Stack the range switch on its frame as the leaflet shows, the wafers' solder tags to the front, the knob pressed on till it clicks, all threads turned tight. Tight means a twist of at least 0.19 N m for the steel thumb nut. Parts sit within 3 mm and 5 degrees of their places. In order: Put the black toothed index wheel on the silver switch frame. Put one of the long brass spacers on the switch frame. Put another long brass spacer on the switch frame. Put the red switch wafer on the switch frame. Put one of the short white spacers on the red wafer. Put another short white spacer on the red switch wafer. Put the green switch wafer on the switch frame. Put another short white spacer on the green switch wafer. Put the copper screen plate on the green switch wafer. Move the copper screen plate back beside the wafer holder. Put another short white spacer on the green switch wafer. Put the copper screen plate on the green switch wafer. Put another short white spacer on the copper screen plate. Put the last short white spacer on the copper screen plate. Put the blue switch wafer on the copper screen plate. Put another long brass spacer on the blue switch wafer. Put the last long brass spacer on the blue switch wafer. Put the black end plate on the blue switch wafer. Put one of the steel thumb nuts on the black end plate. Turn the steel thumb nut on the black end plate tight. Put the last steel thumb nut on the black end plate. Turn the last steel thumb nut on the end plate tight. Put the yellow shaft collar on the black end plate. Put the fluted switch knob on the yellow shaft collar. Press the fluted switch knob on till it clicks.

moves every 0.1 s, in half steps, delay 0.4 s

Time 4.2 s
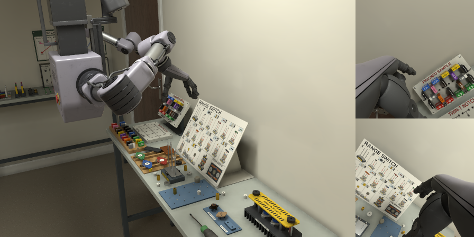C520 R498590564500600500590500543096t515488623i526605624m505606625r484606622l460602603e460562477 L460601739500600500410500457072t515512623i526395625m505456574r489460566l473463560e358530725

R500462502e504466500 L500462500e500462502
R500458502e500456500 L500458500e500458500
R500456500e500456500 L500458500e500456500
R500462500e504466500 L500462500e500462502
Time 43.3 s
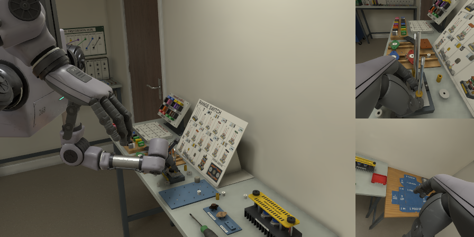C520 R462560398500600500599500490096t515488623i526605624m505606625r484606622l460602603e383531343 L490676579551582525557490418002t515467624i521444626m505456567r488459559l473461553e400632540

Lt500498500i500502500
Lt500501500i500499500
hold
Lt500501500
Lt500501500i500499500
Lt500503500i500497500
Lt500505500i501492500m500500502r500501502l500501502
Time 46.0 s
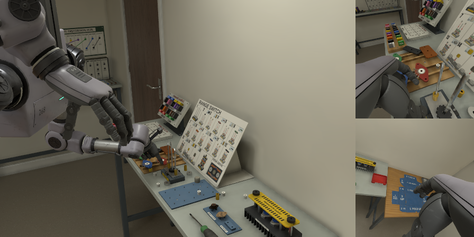C520 R462560398500600500599500490096t515488623i526605624m505606625r484606622l460602603e384531343 L472670594546588511538492408031t515485625i523422626m505457574r489460566l473462559e378624566

L492512546500508506500
L496506523500504503500
L498502507501502501500
hold
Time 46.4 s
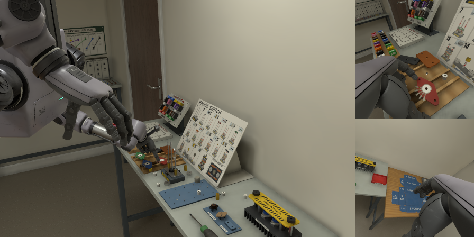C520 R462560399500600500599500490096t515488623i526605624m505606625r484606622l460602603e384531343 L468674613540592505523495403051t515499625i525408626m505457574r489460566l473462559e376608592

hold
L504512502
L508524503500498500500
L511530503
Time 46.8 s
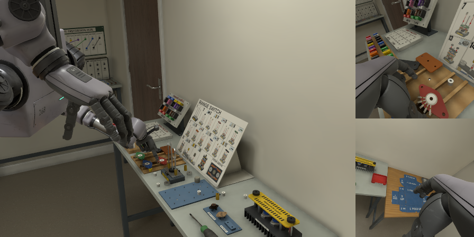C520 R462560398500600500599500490096t515488623i526605624m505606625r484606622l460602603e384531343 L467675619537593503519496402054t515501625i525407626m505457574r489460566l473462559e377602598

L511530503500498500500
L511526503
L508520500
L504510502
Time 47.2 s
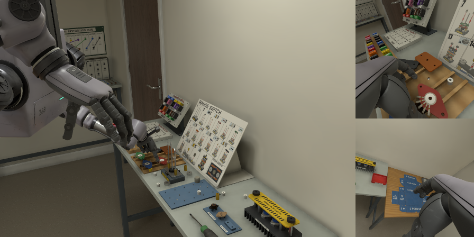C520 R462560399500600500599500490096t515488623i526605624m505606625r484606622l460602603e383531343 L467677620537593504519496402054t515501625i525407626m505457574r489460566l473462559e377605595

hold
hold
hold
Lt500497500i500503500
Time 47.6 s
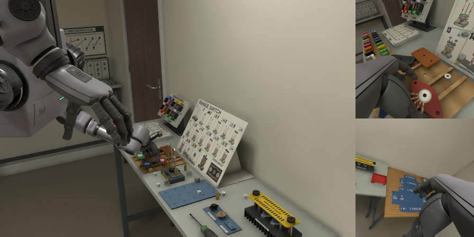C520 R462560398500600500599500490096t515488623i526605624m505606625r484606622l460602603e383531343 L470683620537593504521496402054t515501625i525407626m505457574r489460566l473462559e380611590

hold
Lt500497500i500503500
Lt500497500i500503500
Lt500497500i500503500
Li500504500
Lt500497500i500504500
Lt500501500i500500499
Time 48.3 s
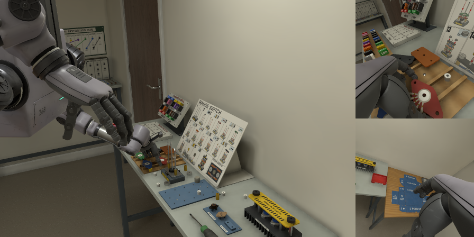C520 R462560398500600500599500490096t515488623i526605624m505606625r484606622l460602603e383531343 L470684620537593504521496402050t515498625i524410626m505457574r489460566l473462559e380611590

Lt500496500i500504500m500500499r500500499l500500499
Lt500491500i499508500m500500497r500500497l500500497
Lt500488500i499510500
Lm500500497r500500497
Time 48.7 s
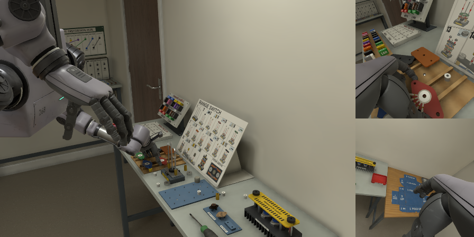C520 R462560398500600500599500490096t515488623i526605624m505606625r484606622l460602603e383531343 L470684620537593504521496402047t515496625i524413626m505457574r489460566l473462559e380611590

Lt500488499i499510499m500500497r500500497l500500498
Lt500488499i499509499m500500497l500500498
Lt500488499i499508499m500500497r500500497l500500498
Lt501487499i500507499m500500497r500499497l500500498
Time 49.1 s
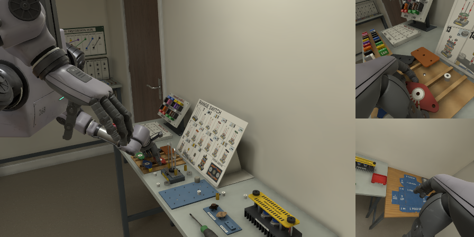C520 R462560398500600500599500490096t515488623i526605624m505606625r484606622l460602603e383531343 L470684620537593504521496402037t515490625i523421626m505456571r489460563l473462557e380611590

Lt501490499i500505499r500500498
Lt500497500i500502500m500500501r500500501l500500501
Lt500501500i500499500
Lr500500502
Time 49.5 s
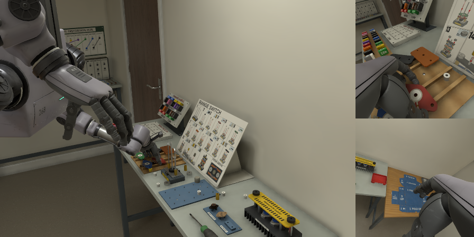C520 R462560398500600500599500490096t515488623i526605624m505606625r484606622l460602603e383531343 L470684620537593504521496402032t515488625i523425625m505456568r489460560l473462555e380611590

Lt500501500i500499500
Li500498500
Lt499502500i500496500
Lt499507500i501491500m500500502r500500502l500500501
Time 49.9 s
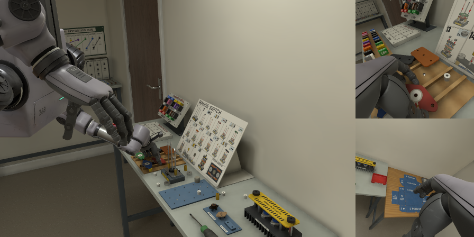C520 R462560398500600500599500490096t515488623i526605624m505606625r484606622l460602603e384531343 L470684620537593504521496402034t515490625i523425625m505456568r489460560l473462555e380611590

Lt499512499i501487500m500500504r500500503l500500503
Lt500513499i501487500m500500505r500500504l500500503
Lt500506499r500500503l500500503
Lt500501500m500500502r500500502
L499498499t500497500m500500501
